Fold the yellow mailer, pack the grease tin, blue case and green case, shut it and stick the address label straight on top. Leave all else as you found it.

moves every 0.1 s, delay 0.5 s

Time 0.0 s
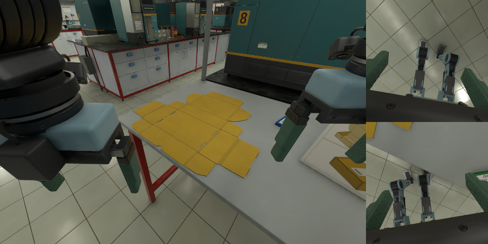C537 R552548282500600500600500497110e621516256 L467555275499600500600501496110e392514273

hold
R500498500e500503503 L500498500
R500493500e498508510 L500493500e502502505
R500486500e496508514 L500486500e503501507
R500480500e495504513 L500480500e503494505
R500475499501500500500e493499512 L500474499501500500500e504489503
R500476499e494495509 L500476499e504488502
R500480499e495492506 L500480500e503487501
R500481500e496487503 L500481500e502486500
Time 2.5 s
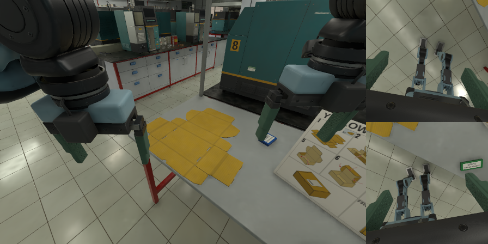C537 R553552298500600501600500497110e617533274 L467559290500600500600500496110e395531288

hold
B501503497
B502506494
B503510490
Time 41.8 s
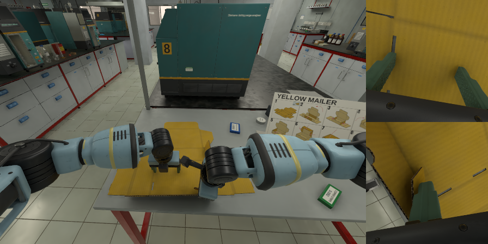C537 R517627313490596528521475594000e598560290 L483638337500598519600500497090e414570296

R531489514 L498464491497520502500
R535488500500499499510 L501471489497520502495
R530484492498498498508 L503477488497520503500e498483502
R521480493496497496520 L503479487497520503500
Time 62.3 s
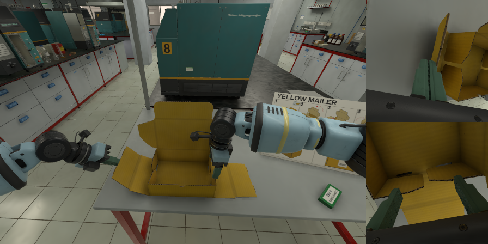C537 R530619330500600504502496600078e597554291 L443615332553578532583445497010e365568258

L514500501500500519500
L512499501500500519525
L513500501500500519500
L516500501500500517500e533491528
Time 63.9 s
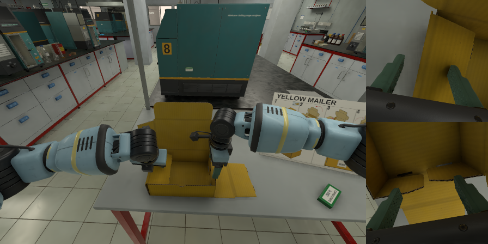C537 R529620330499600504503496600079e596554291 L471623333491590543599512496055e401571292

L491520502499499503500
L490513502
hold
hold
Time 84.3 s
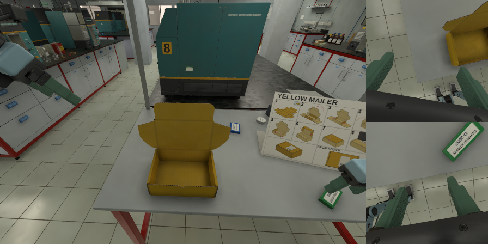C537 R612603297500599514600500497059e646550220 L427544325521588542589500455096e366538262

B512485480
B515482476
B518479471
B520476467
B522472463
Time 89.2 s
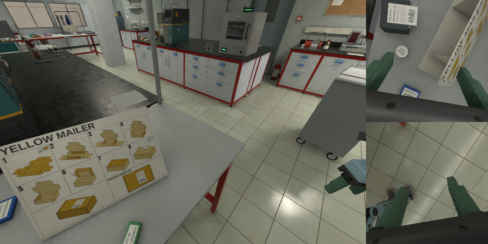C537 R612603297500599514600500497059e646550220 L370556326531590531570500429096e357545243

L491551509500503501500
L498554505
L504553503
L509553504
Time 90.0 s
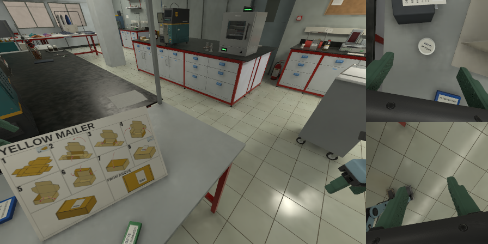C537 R612602297500599514600500497059e646550220 L353595338534591525559500419096e360555252

hold
hold
hold
hold
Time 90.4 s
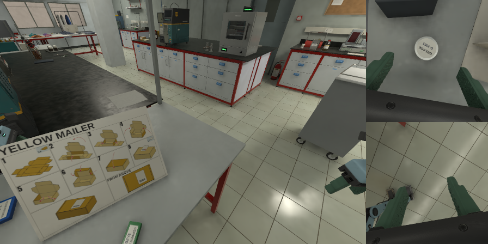C537 R612602297500599514600500497059e646550220 L359616339534591525559500419096e360561251

L499499500
hold
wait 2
L506518508e505504509
L512535515e510511517
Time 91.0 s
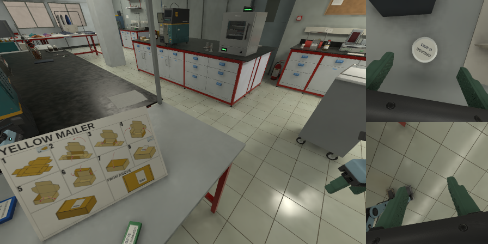C537 R612602297500599514600500497059e646550220 L359617339534591525559500420096e360561251

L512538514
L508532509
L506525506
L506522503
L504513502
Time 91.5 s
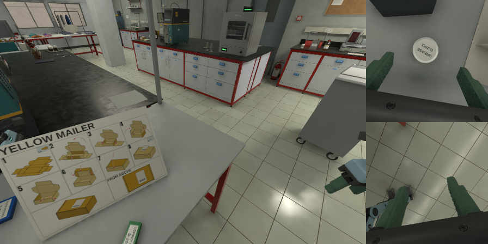C537 R612603297500599514600500497059e646550220 L361622342534591525559500419096e363563255

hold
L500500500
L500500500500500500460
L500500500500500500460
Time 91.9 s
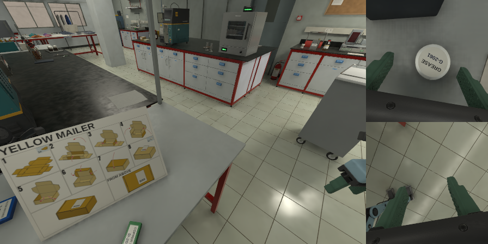C537 R612603297500599514600500497059e646550220 L365635345534591525559500419096e366568259

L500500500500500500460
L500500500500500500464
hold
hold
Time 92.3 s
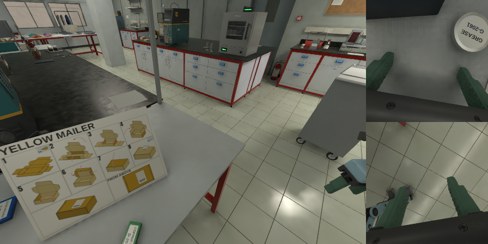C537 R612603297500599514600500497059e646550220 L366637345534591525559500419096e366569259

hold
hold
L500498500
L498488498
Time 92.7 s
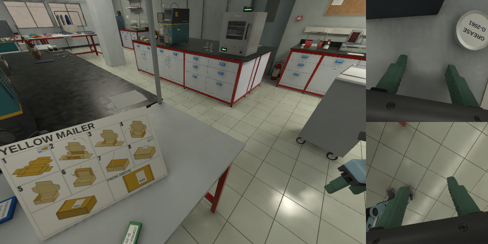C537 R612603297500599514600500497059e646550220 L366637345534591525559500419045e366569259

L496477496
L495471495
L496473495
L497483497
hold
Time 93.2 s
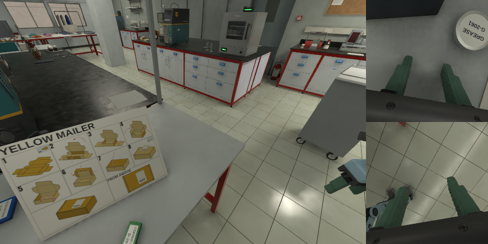C537 R612603297500599514600500497059e646550220 L365635345534591525559500419044e366568259

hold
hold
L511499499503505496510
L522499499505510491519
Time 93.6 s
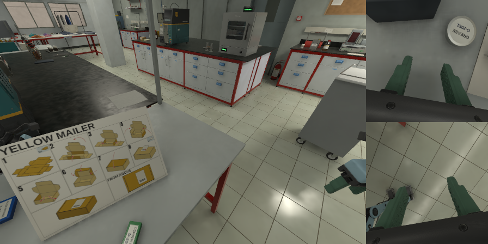C537 R612603297500599514600500497059e646550220 L364625343534591525559500419044e363564256

L526500498506512489500e500503500
L526499499506513489510
L525498499506513490500
L524499499506511490500
L515499499504507493500
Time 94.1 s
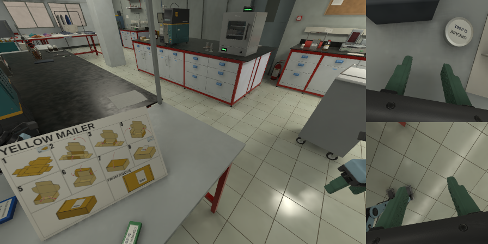C537 R612603297500599514600500497059e646550220 L367625343539588526555500417057e363565255

hold
L501500500
hold
hold
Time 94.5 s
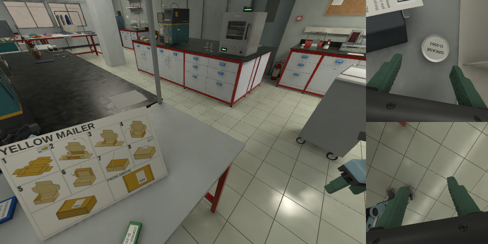C537 R612603297500599514600500497059e646550220 L378624342557578524538500408073e364567256

hold
L506511502
L511522505
L513525505
L512520505
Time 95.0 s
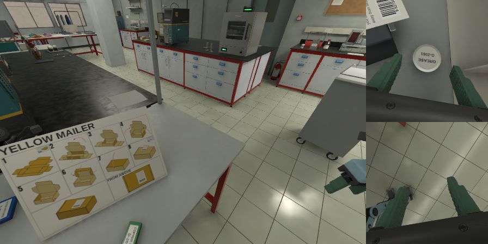C537 R612603297500599514600500497059e646550220 L381624342562575523535500406073e364568256

L511516504
L511511504
L506506502
L502502501
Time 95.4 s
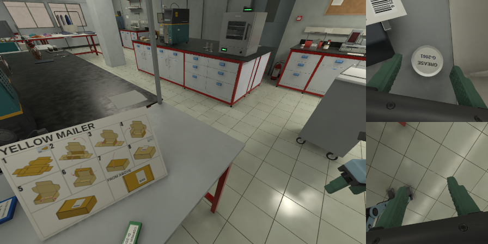C537 R612603297500599514600500497059e646550220 L384631344562575523534500406073e366571258

hold
L500500500500500500471
hold
hold
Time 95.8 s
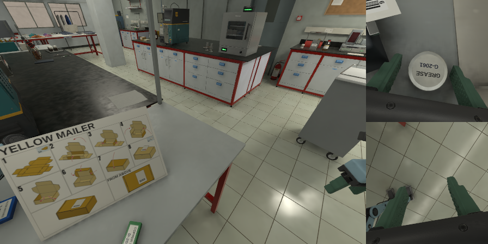C537 R612603297500599514600500497059e646550220 L389637345562575523534500406073e368574260

hold
hold
hold
L499499500
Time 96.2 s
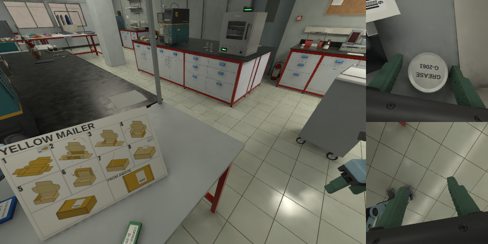C537 R612603297500599514600500497059e646550220 L389637345562575523535500406056e368574260

L496490498
L492479497
L489475495
L487477494
L484479494e494488495
L483482494e495489496
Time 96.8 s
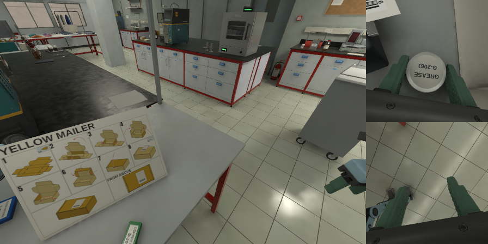C537 R612603297500599514600500497059e646550220 L388635345562575523535500406054e367573259

L489489496
hold
hold
hold
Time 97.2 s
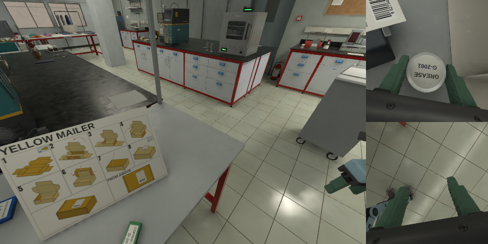C537 R612603297500599514600500497059e646550220 L382625343562575523535500406054e364568256

L482488498498495504500
L465476495495489509500
L461468494494487511500
L467465495495487510500
L473460496496490508500
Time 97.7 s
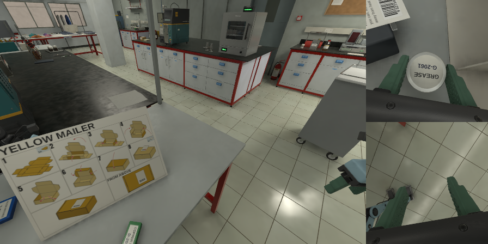C537 R612603297500599514600500497059e646550220 L379622342562575523535500406054e364567255

L477457496497494506500
L481455497497496504500
L484453497497496503500
L492450498498496502500e503483506
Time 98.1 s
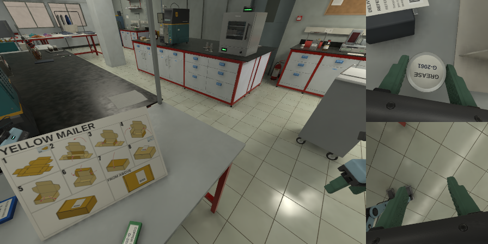C537 R612603297500599514600500497059e646550220 L364610340546585527551500414054e360560251

L500450498499496501500e502481504
L507451494499496501500
L513453490500496500500
L517454486500496500500
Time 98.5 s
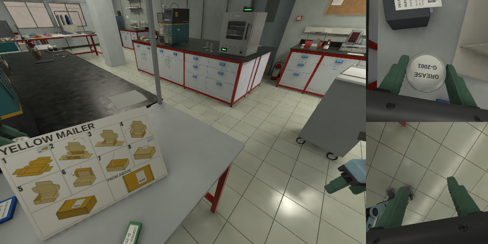C537 R612603297500599514600500497059e646550220 L355590338537589526558500418054e360554252

L521456482500496499500
L528464480500493499500
L536472480500491499500
L543479484501490499500
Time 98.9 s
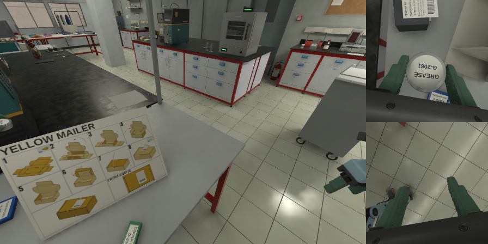C537 R612603297500599514600500497059e646550220 L358569336534590528563500422054e360547252

L547483490501490499500
L549487495500491499500
L551489498500492498500e502494507
L551492499500492498500
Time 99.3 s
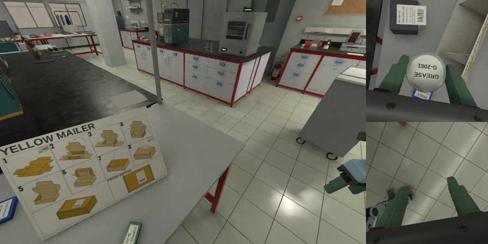C537 R612603297500599514600500497059e646550220 L369553328531590532571501430054e358545246

L551493498500492499500
L551494500500493499500
L550496501500494499500
L551498501500494499500
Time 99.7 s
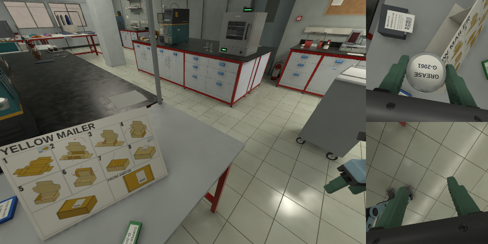C537 R612603297500599514600500497059e646550220 L390546325527589537581501441054e358543245

L547499500500494500500e513491523
L529500500500496500500
L510500500
hold
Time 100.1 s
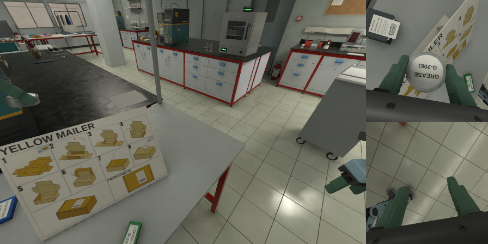C537 R612603297500599514600500497059e646550220 L412544324523589540587500450054e361541253

hold
hold
hold
B499501501
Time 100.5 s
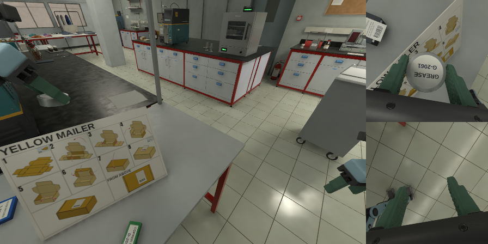C537 R612603297500599514600500497059e645550220 L426544324520588542590500456054e365539260

B498503505
B496507511
B494510517
B492513522
B490516527
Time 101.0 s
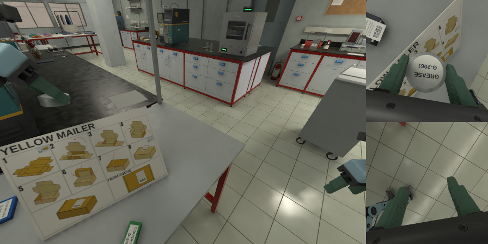C537 R612603297500599514600500497059e645550220 L425544324521588542589500455054e365539260

B488520532
B487522537
B485525542
B483527546
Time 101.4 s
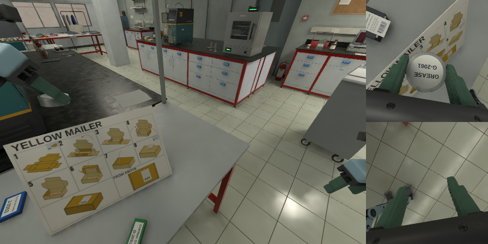C537 R612603297500599514600500497059e644550221 L425544324521588542590500455054e364539258

B481529550
B480531553
B479533556
B478534559
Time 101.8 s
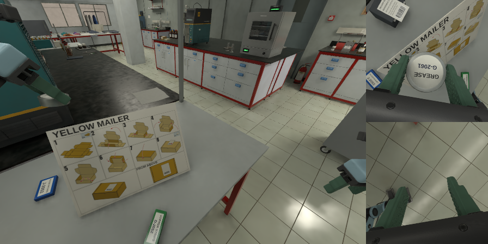C537 R612603297500599514600500497059e644550222 L425544324521588542590500455054e363539257

B476535561
B476537563
B476537564
B475537565
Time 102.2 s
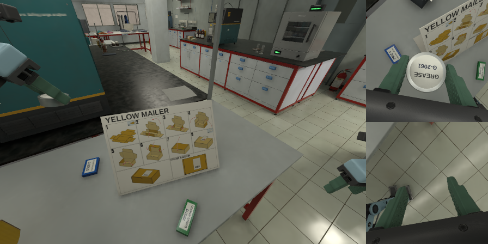C537 R612603297500599514600500497059e643550222 L425544324521588542590500455054e362539256

B475537564
B476538564
B476537563
B476536562
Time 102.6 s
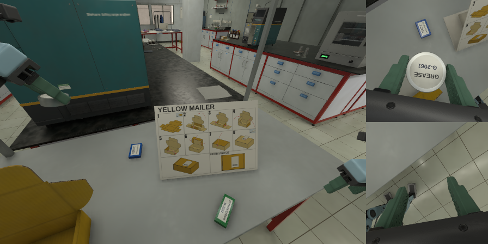C537 R612603297500599514600500497059e643550223 L425544324521588542589500455054e362539256

B477535560
B479533558
B480532555
B481530551
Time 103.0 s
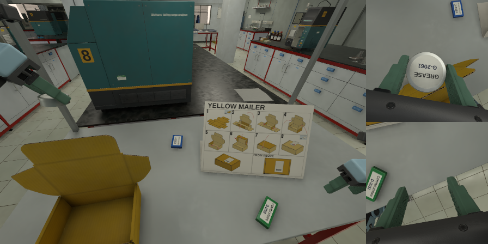C537 R612603297500599514600500497059e643550223 L425544324521588542589500455054e362539256

B482528548
B483526544
B485523539
B487521535
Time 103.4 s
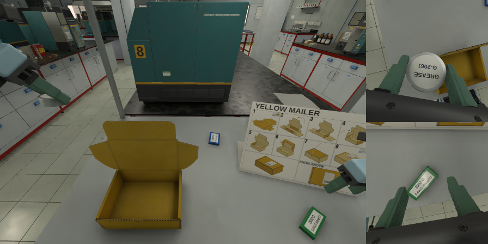C537 R612603297500599514600500497059e644550222 L425544324521588542589500455054e363539256

B490518530
B492515525
B493511519
B495508513
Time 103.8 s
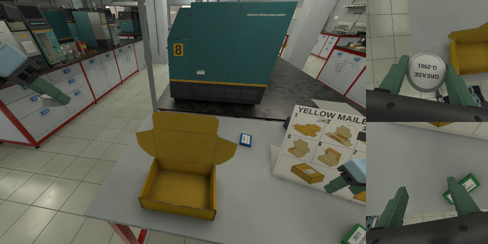C537 R612603297501599514600500497059e644550222 L426544324521588542589500455054e364539258

B497505508
hold
hold
hold
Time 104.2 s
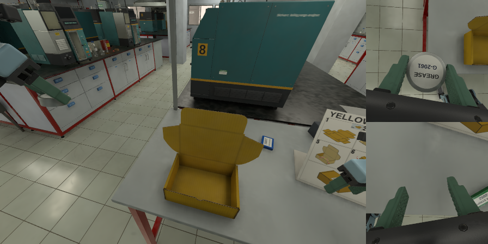C537 R612603297501599514600500497059e645550221 L426544324521588542589500455054e365539259

hold
hold
L515515500500499500500
L532530500499498500500
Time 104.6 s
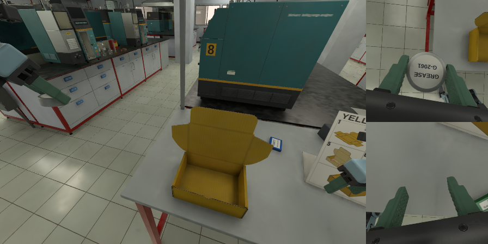C537 R612603297500599514600500497059e646550220 L426544324521588542589500455054e366539260

L539536500499497501500
L539533501500497500500
L539533500500498500500
L540533500499498500500
